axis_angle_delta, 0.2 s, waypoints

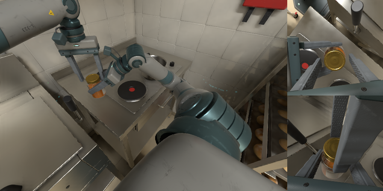R 545 -236 130, 64 49 -59, 61 -79 0, 69. L 540 -239 182, 0 0 -100, 67 75 0, 79. Camera 105 -66 492, 43 -54 -73, -78 -62 0

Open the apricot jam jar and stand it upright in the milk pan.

right position: -0.1 0.0 0.1; rotation: 0.54 -0.84 0.01 0.1; gripper: 5.1
left position: 0.0 0.0 0.0; rotation: 0.12 0.11 -0.99 0.5; gripper: 3.9
